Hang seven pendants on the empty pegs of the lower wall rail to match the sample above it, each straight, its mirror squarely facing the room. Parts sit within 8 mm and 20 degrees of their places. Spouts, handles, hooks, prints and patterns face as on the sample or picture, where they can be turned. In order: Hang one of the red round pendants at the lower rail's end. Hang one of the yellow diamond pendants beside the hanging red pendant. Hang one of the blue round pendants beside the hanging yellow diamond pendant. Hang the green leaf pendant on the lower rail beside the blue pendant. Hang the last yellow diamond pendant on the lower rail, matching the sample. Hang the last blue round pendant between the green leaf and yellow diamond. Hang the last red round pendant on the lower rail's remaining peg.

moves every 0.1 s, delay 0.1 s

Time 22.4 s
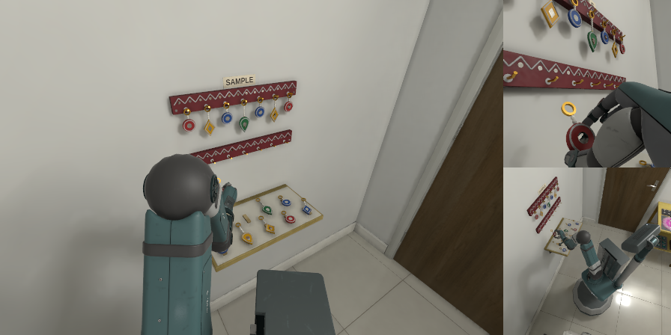C532 R469632413459541582558443558024t515520624i515573626m506545563e476550311 E414532

R472481499524492514500
R473484502523491514500
R477488505520492512500
R482493508515493509500
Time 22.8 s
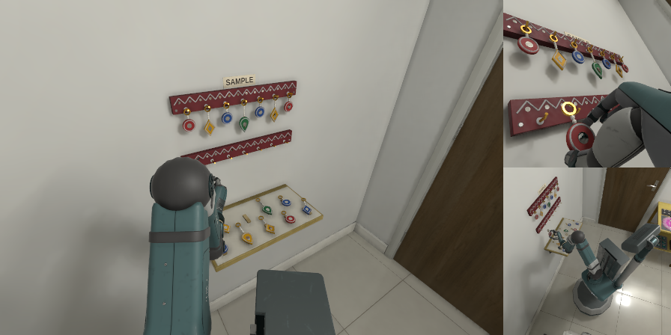C532 R458623412446505584564438545024t515520624i515573626m506545563e472557321 E414532

R487497509511495506500
R492499507507497504500
hold
R499500500
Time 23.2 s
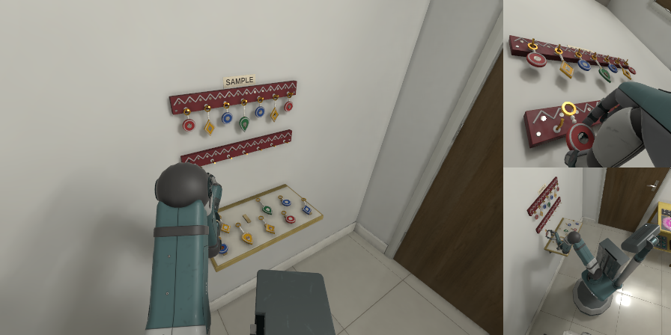C532 R453621415441489580567438541024t515520624i515573626m506545563e469564329 E414532

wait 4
R501500500
hold
hold
hold
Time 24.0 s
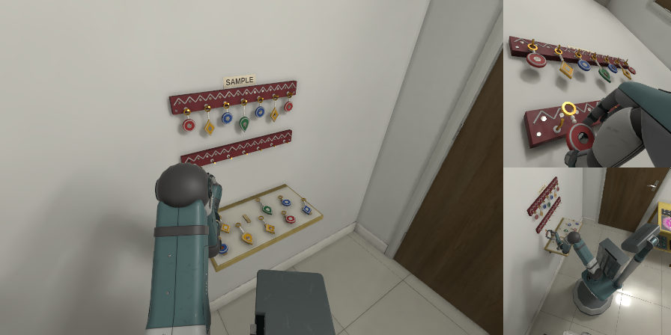C532 R453621415441489580567438541024t515520624i515573626m506545563e469565330 E414532

R499500502
R497500504500499500500
R495501506
R494502507500499500500
R494503509500499500500
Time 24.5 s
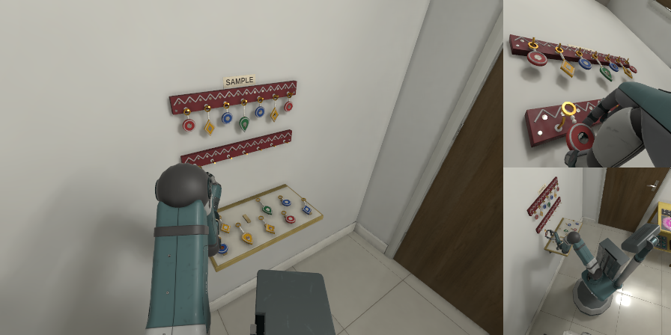C532 R452621417440489579567438541024t515520624i515573626m506545563e469565330 E414532

R493504511
R493504511500499500500
R493504511500499500500
R494504509500499501500
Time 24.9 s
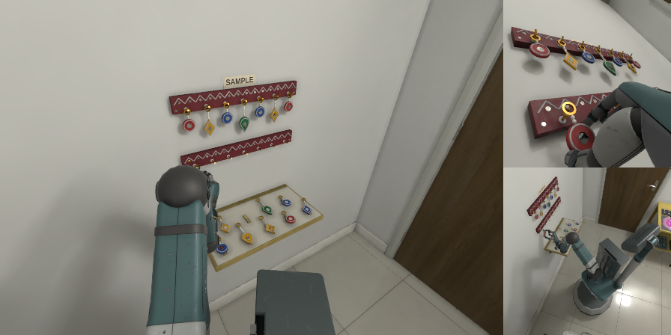C532 R449623421439489578566438542024t515520624i515573626m506545563e467569333 E414532

R495504508
R497504505500500500500
R499503503
R500502501500500500500
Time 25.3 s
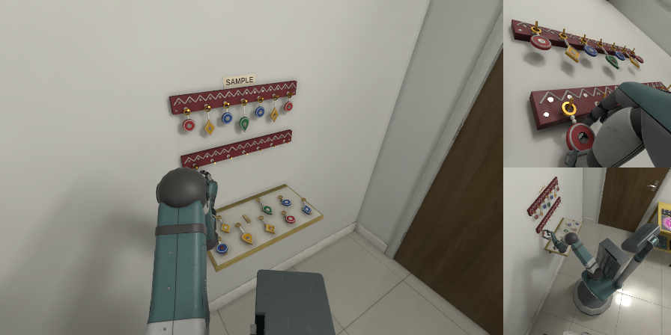C532 R447624424438488578566438543024t515520624i515573626m506545563e467570334 E414532

R500500500
hold
hold
Rt500510498i501488498
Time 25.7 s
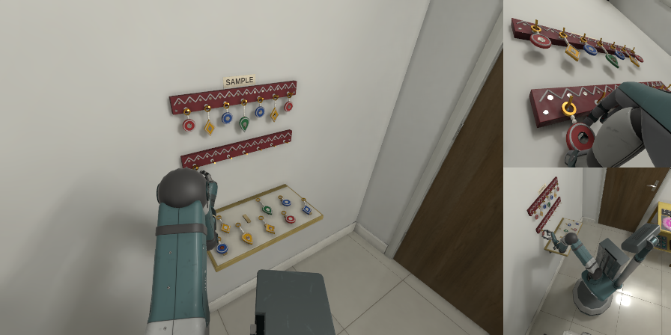C532 R447624424438488578566438543024t515520624i515573626m506545563e467571335 E414532

Rt500503500i500496500
Rt500499500i500501500
Rt500497500i500503500
Rt500495500i500505500
Rt500493500i500507500m500499505
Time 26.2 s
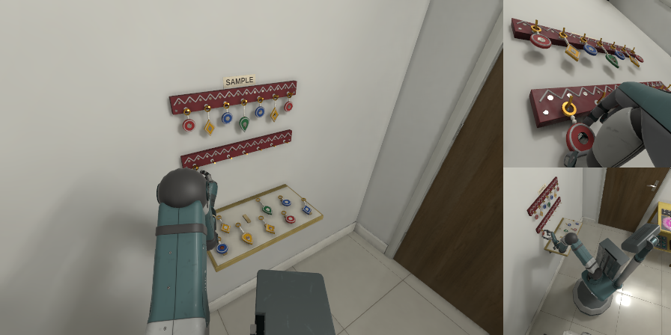C532 R447624424438488578566438543027t515518624i515575626m506545563e467571335 E414532

Rt500496500i500505500m500499506
Ri500502500m500500506
R500500499m500500506
R504500494499501499500m500500505
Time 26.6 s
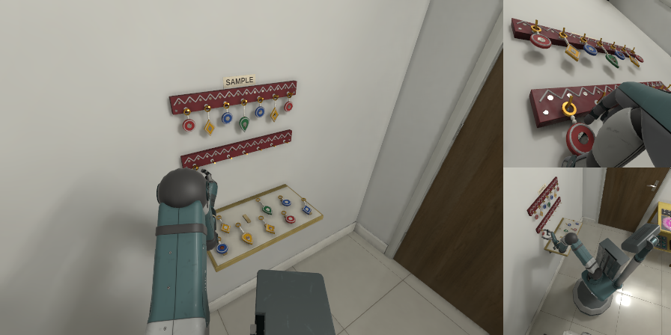C532 R447624424438488578566438543034t515513624i515581626m506544568e467571335 E414532

R508501488496502498500m500499504
R512502483492503496500
R513503482488504494500
R515505482483505492500m500500501
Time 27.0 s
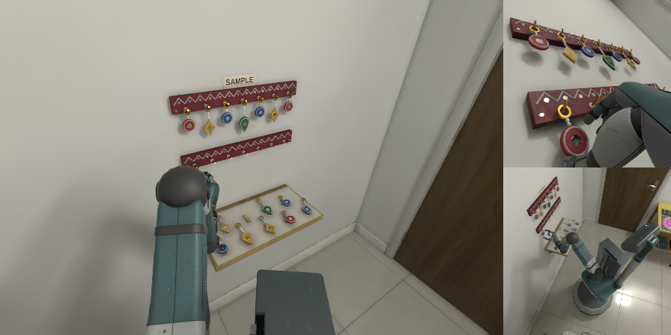C532 R451625419441497580565439545034t515513624i515581626m506543574e469564329 E414532

R516507483479505490500
R517509486477505489500
R516511489476504489500
R516513491475504489500
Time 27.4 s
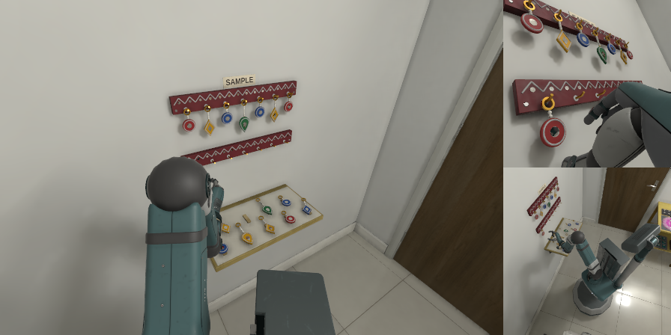C532 R457629414447524581561444556034t515513624i515581626m506543574e471555319 E414532

R516515492474503489500
R516517494474502489500
R516519496474501489500
R517522497474500489500
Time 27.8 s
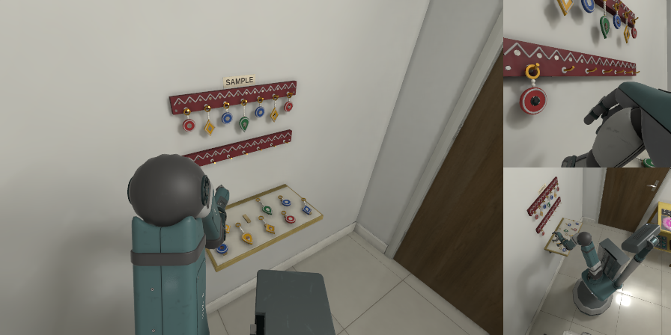C532 R463637410456558569555457571034t515513624i515581626m506543574e474547305 E414532

R517524498473499490500
R516529499473498491500
R516533500475497493500
R514536500478497494500
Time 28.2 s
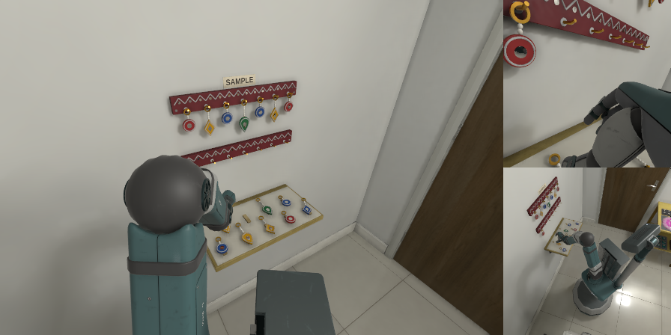C532 R470648408466584542549478584034t515513624i515581626m506543574e475546302 E414532

R512535500482497496500
R508529500487498497500
R505522501493499498500
R502512501497499499500
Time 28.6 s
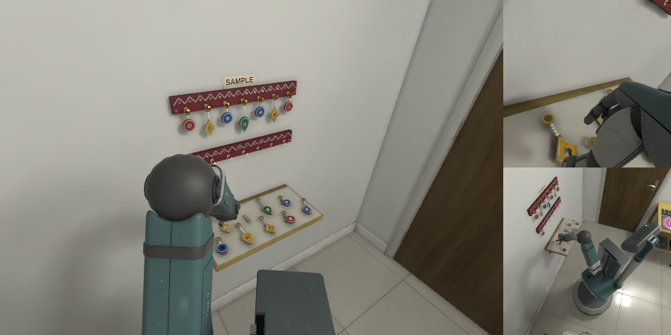C532 R475662407471594517545498589034t515513624i515581626m506543574e477550311 E414532

R501504500
hold
hold
R498505501500498499500
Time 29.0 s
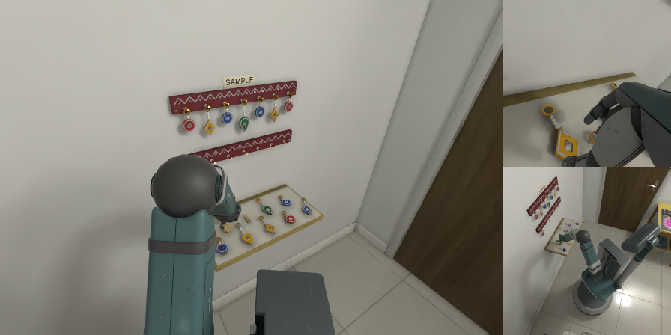C532 R475665408472595514545500590034t515513624i515581626m506543574e477551313 E414532

R496511502499497498500
R495517503499496497500
R495518503499496498500
R496516502499497498500
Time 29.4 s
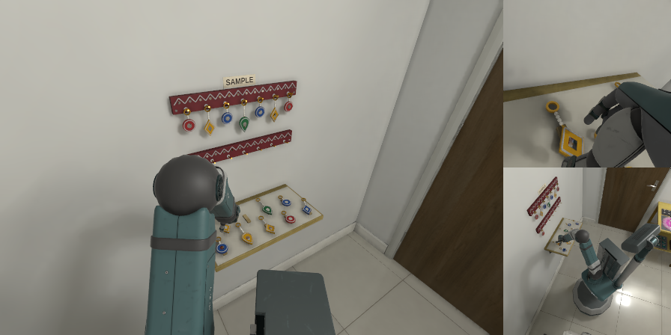C532 R474669408473596513541500591034t515513624i515581626m506543574e477553316 E414532

R497511501
R499506500
hold
hold
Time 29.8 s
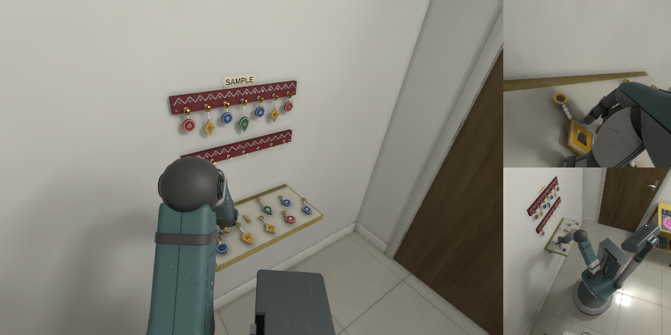C532 R473674409474596511539500592034t515513624i515581626m506543574e476556319 E414532

hold
Rt500505500i500495500
hold
Rt500505500i500494500
Rt500504500i500493500
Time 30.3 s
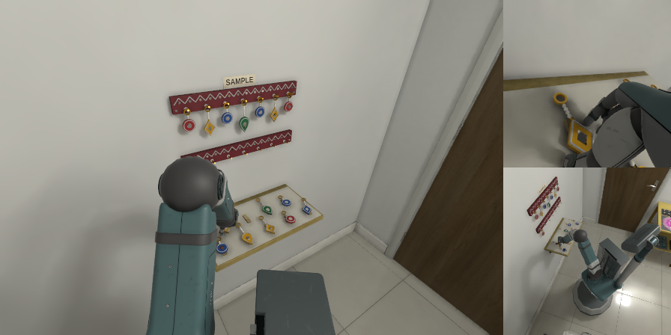C532 R473674409474596511539500592028t515517624i515577626m506543574e476556319 E414532

Rt500504500i500493500
Rt500504500i500493500
Rt500504500i500493500
Rt500504500i500493500
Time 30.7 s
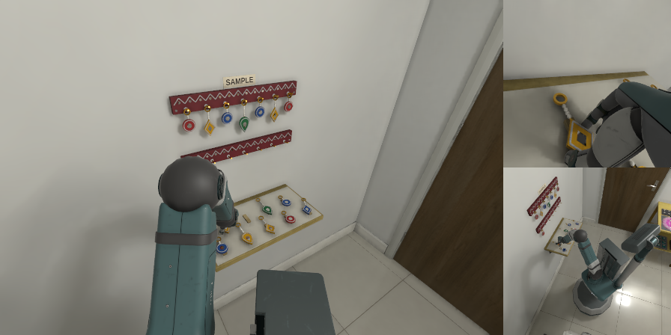C532 R473674409474596511539500592020t515521625i515569626m506543574e476556319 E414532

Rt500503499i500495498
Rt500509498i501491497m500500497
Rt501514497i502487496
Rm500500497
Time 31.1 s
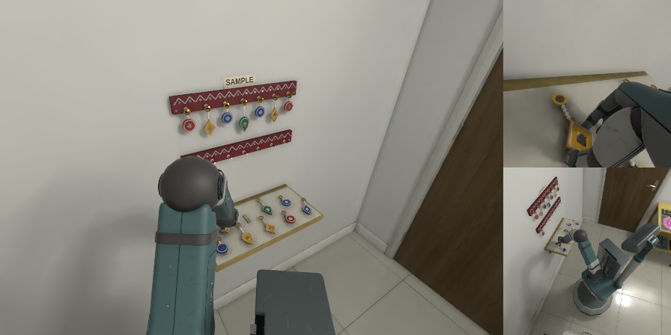C532 R473674409474596511539500592019t515521624i515566625m506543573e476556319 E414532

R500496500501500500500t501515497i502487496m500500497
R500488500504502501500t501514497m500500497
R500478499508504503500m500500497
R500472499513505504500
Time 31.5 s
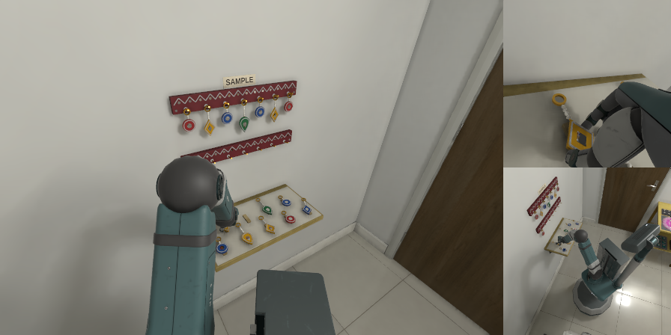C532 R473671409473595515540497592018t515522624i515566625m506543569e476555318 E414532

R500467500518507506500m500500497
R500466500522508508500
R500466501524508510500
R500469502526507511500m500500497
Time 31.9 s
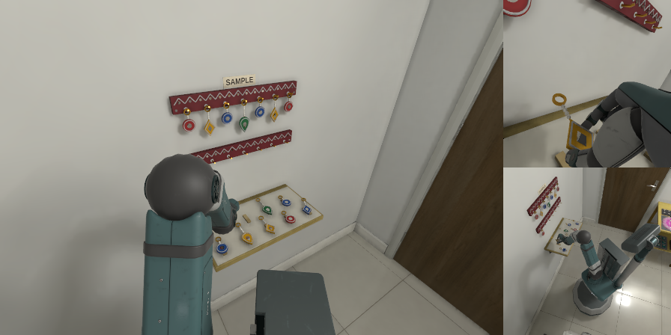C532 R473657410467585542550478584018t515522624i515566625m506544566e476550311 E414532

R499472503526506512500
R499475504526505512500
R498476505527503512500m500501499
R498478506527502513500
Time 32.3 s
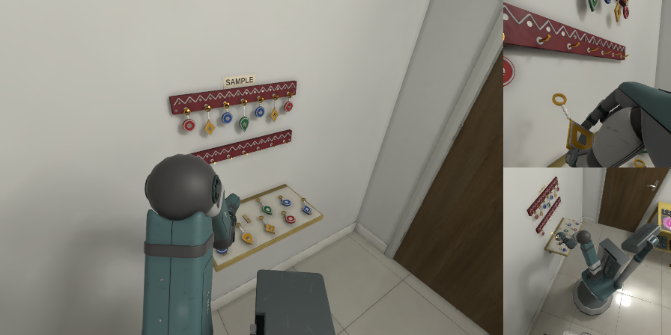C532 R473644412460558571561460568018t515522624i515566625m506544564e476550311 E414532

R497480507527500513500
R497481509527499513500
R496483511526497513500
R496485513526496513500
